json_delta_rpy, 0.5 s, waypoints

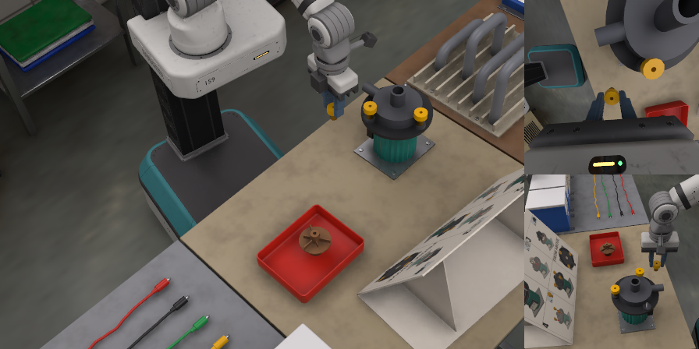R 572 63 149, 0 0 -100, 100 3 0, 27. Camera 1514 -575 1368, -56 27 -78, 53 84 -9

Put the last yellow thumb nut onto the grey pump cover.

{"arm": {"position": {"x": 24.5, "y": 114.4, "z": 70.0}, "rotation": {"roll": 0.1, "pitch": 0.2, "yaw": 66.6}, "grip": 0.14}}
